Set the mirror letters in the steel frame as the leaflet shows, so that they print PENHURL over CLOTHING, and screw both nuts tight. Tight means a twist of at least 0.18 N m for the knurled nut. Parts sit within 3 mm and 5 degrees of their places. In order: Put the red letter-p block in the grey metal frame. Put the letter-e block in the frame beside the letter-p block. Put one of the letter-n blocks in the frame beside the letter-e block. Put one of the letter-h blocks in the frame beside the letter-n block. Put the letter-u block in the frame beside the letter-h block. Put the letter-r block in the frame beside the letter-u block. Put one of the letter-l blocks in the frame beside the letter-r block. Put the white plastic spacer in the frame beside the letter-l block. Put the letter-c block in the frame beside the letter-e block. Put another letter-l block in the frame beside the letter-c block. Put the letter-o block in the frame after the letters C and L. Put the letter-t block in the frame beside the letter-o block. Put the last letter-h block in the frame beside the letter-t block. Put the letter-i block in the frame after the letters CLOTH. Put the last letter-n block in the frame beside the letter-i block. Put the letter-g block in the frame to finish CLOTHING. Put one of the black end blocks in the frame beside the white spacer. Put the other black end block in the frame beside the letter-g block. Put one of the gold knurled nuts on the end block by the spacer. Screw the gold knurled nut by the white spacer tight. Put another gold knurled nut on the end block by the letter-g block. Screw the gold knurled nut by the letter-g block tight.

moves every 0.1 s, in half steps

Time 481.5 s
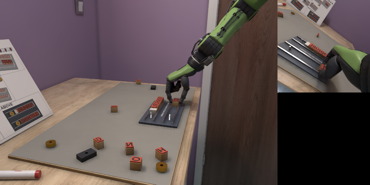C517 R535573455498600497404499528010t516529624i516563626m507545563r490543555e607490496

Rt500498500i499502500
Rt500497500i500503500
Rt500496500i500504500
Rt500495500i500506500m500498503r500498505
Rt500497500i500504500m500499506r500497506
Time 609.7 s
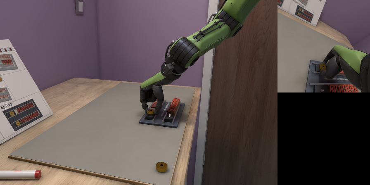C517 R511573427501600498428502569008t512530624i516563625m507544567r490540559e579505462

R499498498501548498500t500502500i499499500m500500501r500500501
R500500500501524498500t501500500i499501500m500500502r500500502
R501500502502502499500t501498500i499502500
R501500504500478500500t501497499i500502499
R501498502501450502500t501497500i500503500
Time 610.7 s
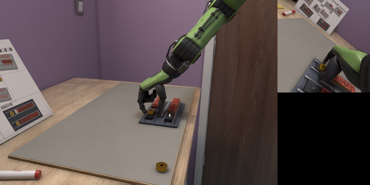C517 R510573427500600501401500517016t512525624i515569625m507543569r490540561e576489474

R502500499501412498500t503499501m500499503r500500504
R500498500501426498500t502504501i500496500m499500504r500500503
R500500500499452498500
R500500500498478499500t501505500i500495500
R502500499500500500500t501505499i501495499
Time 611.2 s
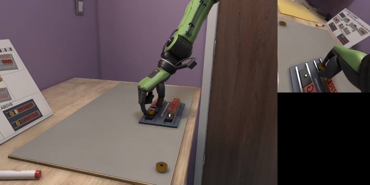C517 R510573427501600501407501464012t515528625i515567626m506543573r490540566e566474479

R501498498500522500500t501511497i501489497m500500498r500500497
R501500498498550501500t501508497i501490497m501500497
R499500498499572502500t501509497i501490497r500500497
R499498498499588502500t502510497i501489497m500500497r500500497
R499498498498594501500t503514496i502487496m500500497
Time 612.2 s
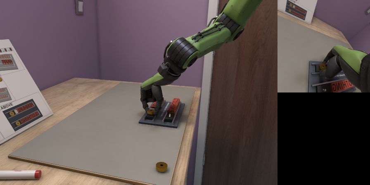C517 R511573427501600498436502577009t512530624i516564625m507543566r490541558e579508459

R500498500501528498500t506518495i502484495m500501498
Rt508518495r500501499
Rt509518495i501485496m500501499r500501499
Rt509517495i500486496m500501499
Rt509516495i500488496
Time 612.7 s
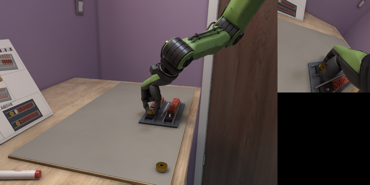C517 R510573427501600499446502584010t512529624i516564625m507544563r490543556e578510456

Rt508515496i500489497
Rt508514496i501490497
Rt507513497i501492498
Rt504512497i500493498
Rt501510498i500494498
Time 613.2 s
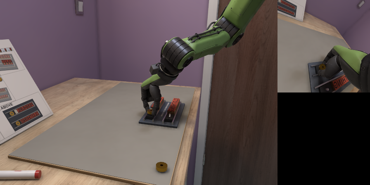C517 R510572427502600499446502584011t518528624i516564625m507545563r490543556e578510456

R499502498500496500500t500504499i500497499
R502502499498486501500t499499500i501500500
R502500499499464502500t500498500i501502500
R500500500499440502500t500497500i500504500
R499500498501420502500t500496500
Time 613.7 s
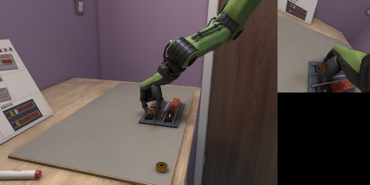C517 R510573427501600499427502569014t517526625i516566625m507545563r490543556e579505462

R501500498502408501500
R501500498502402501500t499498500i500501500m500499504r500499503
R501500498500402500500t499500500i500501500m500498507r500499505
R502500499499408498500t498500500i499501500m500499509r500499505
R502500499499416498500t498504500i499499500m500500508r500498508
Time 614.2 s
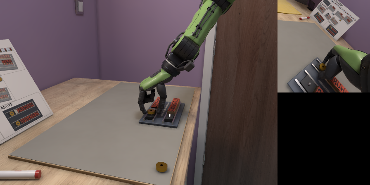C517 R511573427500600501400501492018t516523625i516569625m507543569r490542560e572481477

R500500500499440498500t499506500i499497500
R500500500500464500500i500496500
R499498498500490500500i500496500
R500498500500510500500t500505499i501496499
R499500498498536501500t501513496i502487496m500500497r500500497
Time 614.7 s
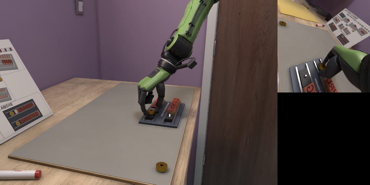C517 R510573427501600502406501466011t515529625i515567625m507543574r490540566e566474479

R499500498498562501500t501514495i502486496
R501500498499582502500t502514496m500500497r500500497
R499498498498592501500t504516495i502486496m500500497r500500497
R499498498498598501500t504518494i502485495m500500497r500500497
R499498498498598499500m500500497r500500497
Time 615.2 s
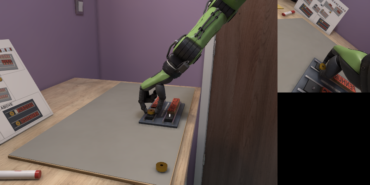C517 R511573428500600499406501534008t514530624i515564625m507544569r490540561e578494471

R498498499499592498500m500500497r500500497
R498498499501584498500t503514496i502488497
R498498499501562498500t502506499i501495499m499500500r500501500
R498498499501538498500t501500500i500501500m500500502r500500502
R500498500502512499500t502499500i500501500
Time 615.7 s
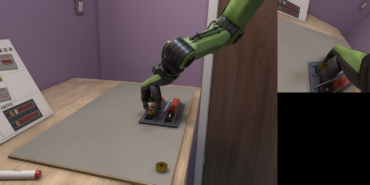C517 R511573427501600498444502583011t512529624i516565625m506544567r490541560e578510457

R500500500500492500500t502498500i499503500
R500500500501464502500
R500500500501440502500i500501500
R500500500501420502500i500499499
R500500500501408502500
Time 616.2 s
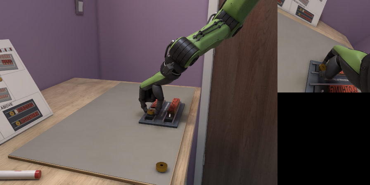C517 R510573427501600499418501557014t514526624i515568625m507544569r490540561e579501466

R502500499501402502500t500499500m500500501
R501500498500402500500
R501500498502408499500i500501501
R502500499501416498500t501502500i500502501m499500505r500500505
R502500499499440498500t501504500i500498501
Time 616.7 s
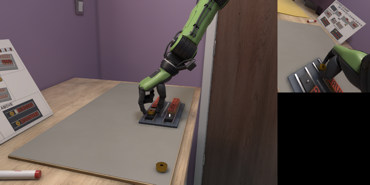C517 R511573427500600502402501478015t514526624i515568625m507543570r490540562e569478478

R500500500498464499500
R500500500500490500500i500496500
R500500500500510500500t501505499i501495499
R499500498500536500500t501512497i502488497m500500498r500501498
R500500500498562501500t502519494i503482494m500500497r500500497
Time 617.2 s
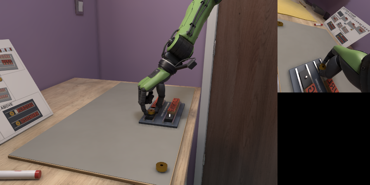C517 R510573427501600501404501473009t515530624i516565625m506543574r490540565e568476478

R500500500498582501500t502517495i502484495m500500497
R500500500498592501500i501485495m500500497r500500497
R500500500500596500500t503515496i501487496m500500497r500500497
R498498501499598498500t503514496i501488496m500500497
R498498501499592498500t502513497i501489497m500500497r500500497
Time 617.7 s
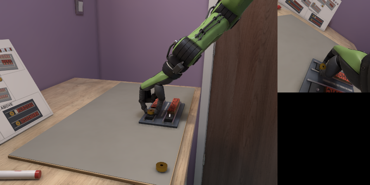C517 R511573427501600499414501551008t515530624i516564625m506544569r490540560e579499467

R498498501501582498500t502511497i501490497m500500497
R498498501501560498500i501491497m500500497r500501497
R499498502501536498500t502509498i501492498m500500497
R501500504502516499500t504508498i501492498
Rm500501498r500501499
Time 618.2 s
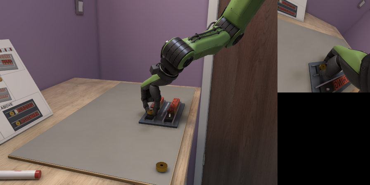C517 R510573427501600498446502584009t513530624i516565625m506544564r490541557e578510456

R502500501i501493499
Rr500501499
hold
Rt504508498i500495498
Rt503506499i500497499
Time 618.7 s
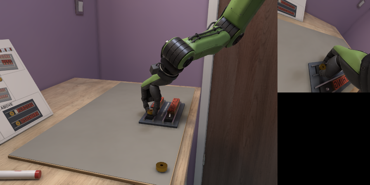C517 R510573427501600498446502584010t514529624i516565626m506545563r490542556e578510456

R500500500500492500500t501502500i500499500
R500500500500480500500t500499500i500501500
R500500500501456502500t500498500i500502500
R500500500499434502500t499497500i500504500
R502502499501416502500t499496499i500505500
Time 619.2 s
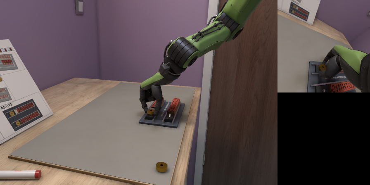C517 R510573427501600499424501565014t515526625i516567625m506545563r490542556e579504463

R502502499501406502500
R501500498501402502500t500498500m500499502r500499502
R501498498502402499500m500499506r500499505
R501500498502410499500t501500500i499500500m500498507r500499505
R499500498499422498500t501506500i499496500m500500509r500499508
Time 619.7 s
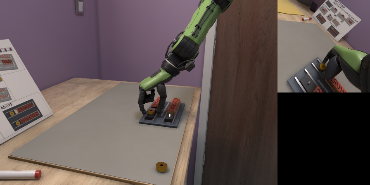C517 R511573427500600502401501488018t514523625i516570625m506543568r490541560e571481477

R500500500499446498500r500499506
R500498500499472498500i500495500
R502498499500496500500t500503499i500496499
R500500500500516500500t501511497i501487497m500500498r500500498
R500500500498544501500t502519494i503480493m500500497r500500497
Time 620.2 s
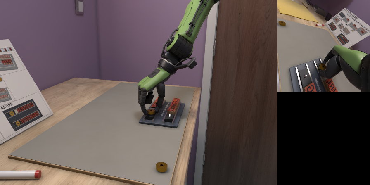C517 R510573427501600502405501468010t515530624i515566625m506544574r490540566e567475478

R502500499498568501500t502520494i503479493m500500497
R501500498499586502500m500500497r500500497
R499498498498594501500i503482494m500500497r500500497
R499498498498598501500t504517495i503484495m500500497
R499500498499598498500t504515496i502486496m500500497r500500497
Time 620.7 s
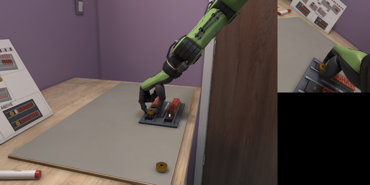C517 R511573428500600499405501531008t513531624i516564625m507544569r490540561e579495470

R497498497499592498500t504513496i501488496m500500497
R498498499501578498500t503509498i501492498
R498498499501554498500t501503499i501497499m500500501r500500501
R498500501501530498500t500499500i501500500m500500502r500500502
R500500500500506500500t501498500i500501500
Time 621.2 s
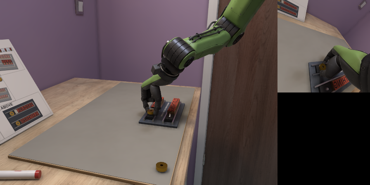C517 R511573427502600498445502583011t512529624i516566625m507544567r490540560e578510457

R500498500500484500500t502498500i500503500
R500498500501456502500t502498500
R498500501501432502500
R500502500501414502500i500499500
R502502499501406502500t500498500i499500500m500500503r500500502
